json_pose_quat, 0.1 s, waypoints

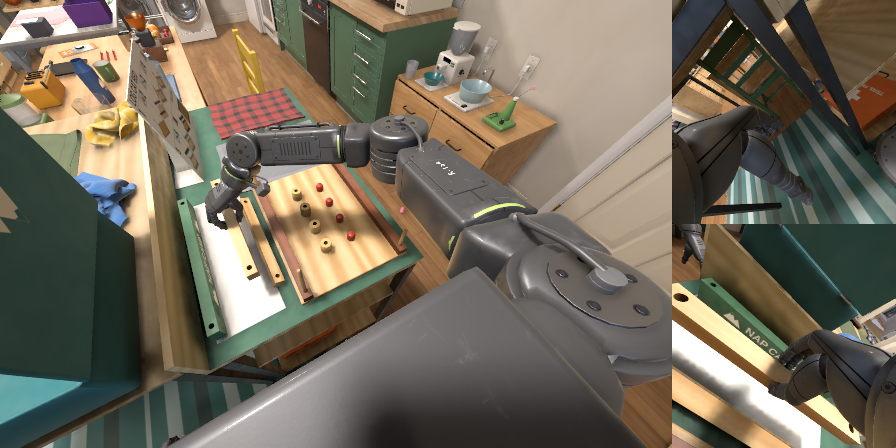R 536 39 942, -1 4 -100, -2 100 4, 20, tips 13 23 104, 20 55 105, 5 55 105, -8 35 48, -18 34 44. L 141 321 715, 0 0 -100, -100 0 0, 81, tips 13 10 103, 18 -89 104, 3 -90 105, -11 -90 102, -24 -88 86. Base. Camera 115 -32 1431, 50 -26 -83, -47 -88 0
{"right": {"position": [0.536, 0.039, 0.942], "rotation": [0.003, 0.008, -1.000, -0.020], "gripper": 0.020, "thumb": [0.013, 0.023, 0.104], "index": [0.020, 0.055, 0.105], "middle": [0.005, 0.055, 0.105], "ring": [-0.008, 0.035, 0.048], "little": [-0.018, 0.034, 0.044]}, "left": {"position": [0.141, 0.321, 0.715], "rotation": [0.001, 0.707, -0.707, -0.001], "gripper": 0.081, "thumb": [0.013, 0.010, 0.103], "index": [0.018, -0.089, 0.104], "middle": [0.003, -0.090, 0.105], "ring": [-0.011, -0.090, 0.102], "little": [-0.024, -0.088, 0.086]}, "base": [0.000, 0.000, 0.000]}

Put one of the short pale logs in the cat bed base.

{"right": {"position": [0.543, 0.030, 1.014], "rotation": [-0.001, 0.009, -1.000, -0.019], "gripper": 0.006, "thumb": [0.017, 0.057, 0.088], "index": [0.017, 0.035, 0.097], "middle": [0.004, 0.038, 0.097], "ring": [-0.008, 0.035, 0.047], "little": [-0.018, 0.033, 0.044]}, "left": {"rotation": [0.000, 0.707, -0.707, -0.001]}}
